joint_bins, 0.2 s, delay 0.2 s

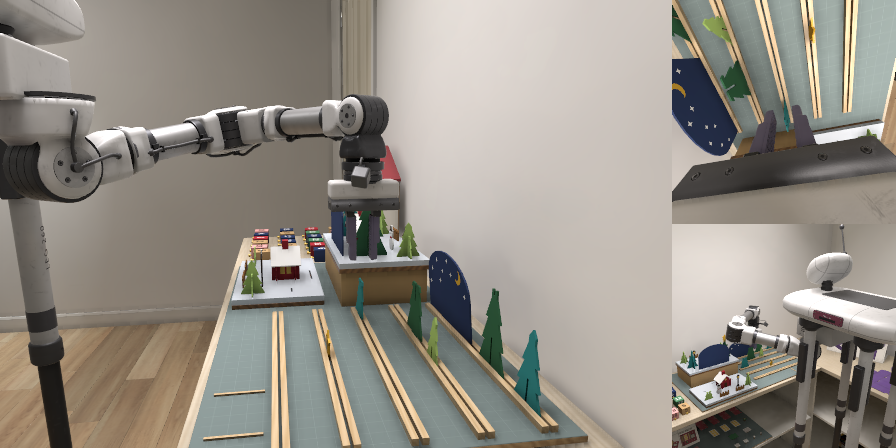R joints -51 100 86 107 80 91 34, 718 -24 150, 0 0 -100, -100 0 0, 24. Torso joints 641. Base. Camera 571 -772 334, 13 98 -17, 99 -14 -1

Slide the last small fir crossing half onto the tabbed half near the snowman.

155 127 133 103 129 128 127 55 128 128 128 128
